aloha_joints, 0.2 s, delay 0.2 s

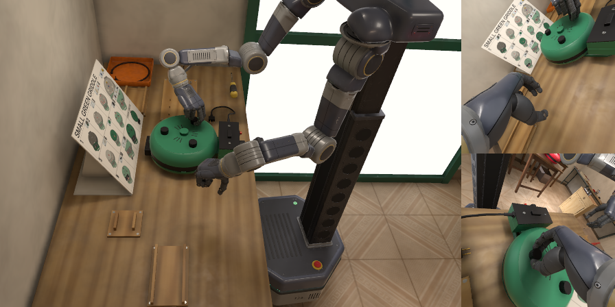R joints -7 38 4 51 30 -109 -118, 472 -88 124, 0 0 -100, -60 80 0, 20, tips 14 29 124, 24 64 125, 6 64 125, -10 43 56, -22 42 51. L joints 23 15 5 92 34 -93 -67, 456 279 163, 0 0 -100, -72 70 0, 41, tips 15 -19 125, 24 -74 125, 6 -75 125, -10 -40 66, -21 -39 59. Torso joints 742. Base. Camera 612 1087 1092, -17 -70 -69, -98 17 8
[0.409, 0.260, 0.089, 1.599, 0.591, -1.623, -1.166, 0.42, 0.015, -0.019, 0.125, 0.024, -0.074, 0.125, 0.006, -0.075, 0.125, -0.010, -0.040, 0.066, -0.021, -0.039, 0.059, -0.120, 0.670, 0.072, 0.893, 0.516, -1.901, -2.062, 0.21, 0.014, 0.029, 0.124, 0.024, 0.064, 0.125, 0.006, 0.064, 0.125, -0.010, 0.043, 0.056, -0.022, 0.042, 0.051, 0.742, 0.000, 0.000, 0.000]

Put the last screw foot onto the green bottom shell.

[0.410, 0.260, 0.090, 1.600, 0.591, -1.623, -1.166, 0.43, 0.015, -0.019, 0.124, 0.024, -0.075, 0.125, 0.006, -0.074, 0.126, -0.010, -0.040, 0.066, -0.021, -0.039, 0.060, -0.182, 0.423, 0.237, 1.262, 0.553, -1.666, -1.526, 0.05, 0.016, 0.040, 0.121, 0.023, 0.059, 0.123, 0.006, 0.059, 0.123, -0.011, 0.043, 0.055, -0.021, 0.042, 0.051, 0.742, 0.000, 0.000, 0.000]
